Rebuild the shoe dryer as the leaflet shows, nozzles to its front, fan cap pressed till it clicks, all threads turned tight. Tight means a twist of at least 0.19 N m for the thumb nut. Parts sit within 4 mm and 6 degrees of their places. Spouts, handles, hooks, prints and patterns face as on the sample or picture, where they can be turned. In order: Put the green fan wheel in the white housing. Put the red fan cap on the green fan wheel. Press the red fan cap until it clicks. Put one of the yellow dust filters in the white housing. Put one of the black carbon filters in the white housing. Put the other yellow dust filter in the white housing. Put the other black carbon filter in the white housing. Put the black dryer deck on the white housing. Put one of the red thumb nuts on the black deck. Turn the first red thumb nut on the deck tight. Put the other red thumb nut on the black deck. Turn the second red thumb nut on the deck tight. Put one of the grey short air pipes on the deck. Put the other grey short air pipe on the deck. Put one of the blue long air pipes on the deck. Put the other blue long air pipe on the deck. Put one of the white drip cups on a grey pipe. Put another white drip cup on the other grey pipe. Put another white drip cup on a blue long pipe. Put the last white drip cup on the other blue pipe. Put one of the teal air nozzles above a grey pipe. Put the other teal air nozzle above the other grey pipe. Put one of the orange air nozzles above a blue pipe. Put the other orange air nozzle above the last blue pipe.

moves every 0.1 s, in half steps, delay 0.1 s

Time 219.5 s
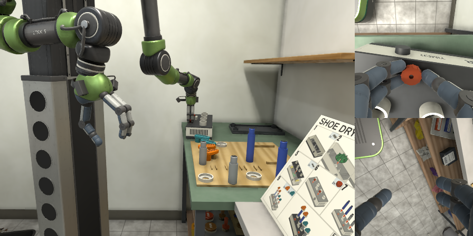C511 R461533387535593488588463469060t500461645i512538646m488538646e376470415 L519570601500600499492501600024t500520645i512479646m488479647e478491514

L497496500503360503500i500497500
L496498499501360501500
L496498499501360501500
L496498496501360501500
L497498494499360501500
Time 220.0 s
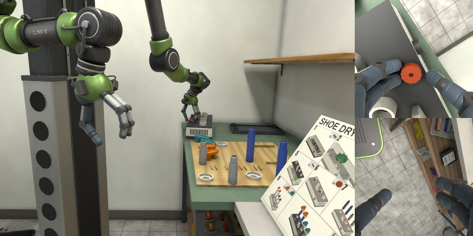C511 R461533387535593488588463469060t500461645i512538646m488538646e376470416 L519569601501600500412501548033t500525645i512475646m488476647e488486527

L497498494499360501500
L497496494499360501500
L498498493499362501500
L498498493497362500500
L500498494499362499500
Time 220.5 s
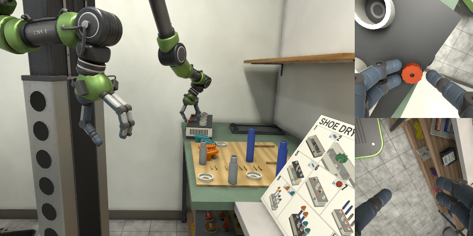C511 R461533387535593488588463469060t500461645i512538646m488538646e376470416 L519570600500600501412500453033t500525645i512475646m488476647e494479541

L500498494499360499500
L501496496500360500500
L503496494500360500500
L504496496499362499500
L503498494499362499500
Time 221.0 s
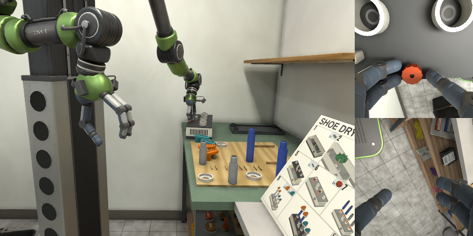C511 R461533387535593488588463469060t500461645i512538646m488538646e376470416 L519569600500600501482501402033t500525645i512475646m488476647e490478545

L503498497499360499500
L504498498499360499500
L503498500499360499500
L503496500500362497500
L503498500501362499500
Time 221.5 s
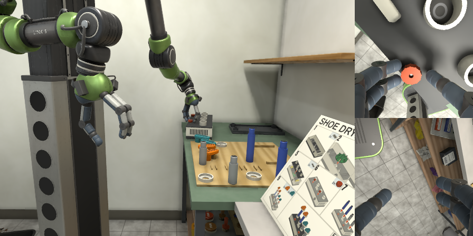C511 R461533387535593488588463469060t500461645i512538646m488538646e376470416 L520569600499600500579500439033t500525645i512475646m488476647e480486532

L501496501501360499500
L501496501501360499500
L501496501501362499500
L501498501501368499500
L501500501503376500500
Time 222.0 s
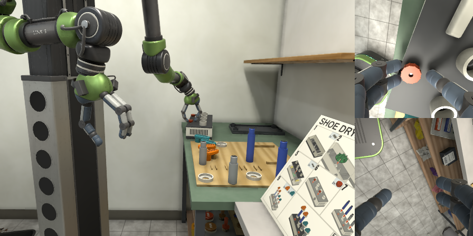C511 R461533387535593488588463469060t500461645i512538646m488538646e376470415 L520569601500600499597501524033t500525645i512475646m488476647e476490518

L499502501503396500500
L497506500503418500500
L496504499501446499500
hold
hold
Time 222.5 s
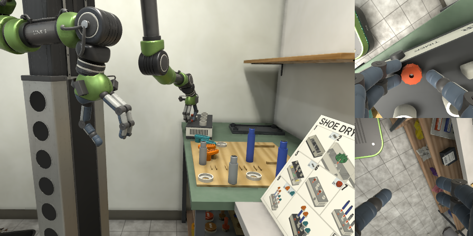C511 R461533387535593488588463469060t500461645i512538646m488538646e376470415 L520570601500600500557500582033t500525645i512475646m488476647e475491511

L499500499
hold
hold
L501496501500506500500t500496500i500504500m500505500
L503496503500516500500
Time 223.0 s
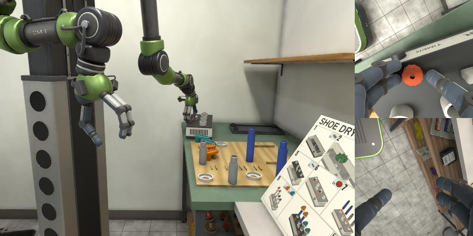C511 R461533387535593488588463469060t500461645i512538646m488538646e376470415 L520570601500600500555500584031t500525645i512476646m488476647e475491511

L503494503500546500500t500496500i500504500m500505500
L503496500500576500500t500496500i500504500m500505500
L503496500501606499500t500496501i500504501m500501500
L504496498501624499500t500496500i500504500
L504496498501636499500t500495500i500499500m500499500
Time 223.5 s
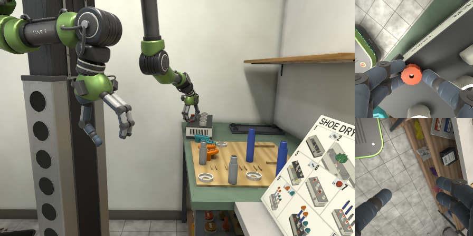C511 R461533387535593488588463469060t500461645i512538646m488538646e376470415 L520570601499600500590501544020t500518646i512481647m488481647e476491516

L503498497500640497500t500495500
L501498499500642497500t500498499i500503499m500503499
L500498494499640499500t500494497i500508498m500508497
L497498494499640499500t500490495i500511497m500512496
L497498494497640500500t500488495i500511497m500513496
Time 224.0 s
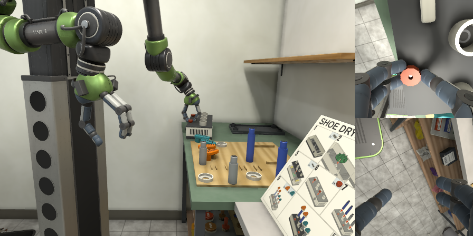C511 R461533387535593488588463469060t500461645i512538646m488538646e376470416 L521570600500600501586500449017t500516645i512482646m488481646e480486531

L497498494499640501500i500509497
L497498494499640501500
L494498495499640501500i500507498m500511497
L493498496499640501500
L493498496499640501500
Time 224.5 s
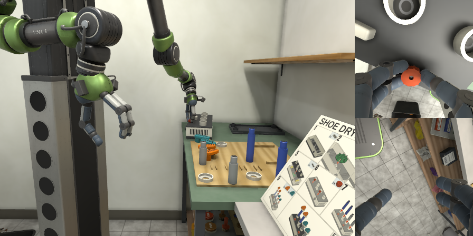C511 R461533387535593488588463469060t500461645i512538646m488538646e376470416 L520570600501600500504500400016t500516645i512484646m488482647e488479544

L493498499500640503500
L493498499500640503500
L493496502500640503500
L493496502500640503500
L494496503500640503500
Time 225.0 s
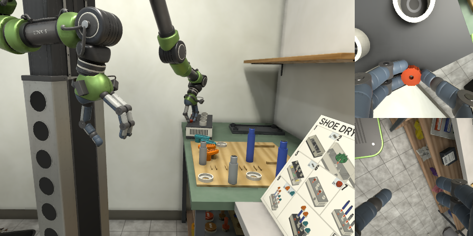C511 R461533387535593488588463469060t500461645i512538646m488538646e376470416 L519570600501600500424500435016t500516645i512484646m488482647e493478543

L496496504501640501500
L496496504501640501500
L497496506501640501500
L500496506501640501500
L500496506501638501500
